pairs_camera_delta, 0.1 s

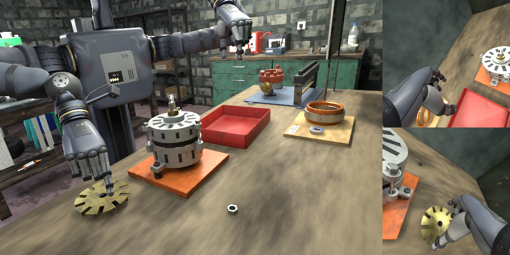R -195 114 528, 11 93 34, 54 23 -81, 73, tips 17 -13 123, 16 104 124, 6 44 78, -10 40 72, -21 38 70. L 114 -207 681, 9 92 37, -40 -31 86, 45, tips 15 -6 125, 15 -87 125, 6 -44 74, -10 -40 66, -21 -39 60. Camera 345, -9 -92 -37

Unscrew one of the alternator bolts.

R: position x=+0 y=+0 z=+0 grip=-1 thumb thumb_x=-2 thumb_y=+1 thumb_z=+0 index index_x=+0 index_y=+1 index_z=+0 middle middle_x=+1 middle_y=-1 middle_z=-4 ring ring_x=+0 ring_y=+0 ring_z=-2 little little_x=-1 little_y=+0 little_z=-8 | L: position x=+0 y=+0 z=+0 thumb thumb_x=+0 thumb_y=+0 thumb_z=+0 index index_x=+0 index_y=+0 index_z=+0 middle middle_x=+0 middle_y=+0 middle_z=+0 ring ring_x=+0 ring_y=-1 ring_z=+0 little little_x=+1 little_y=+0 little_z=+0
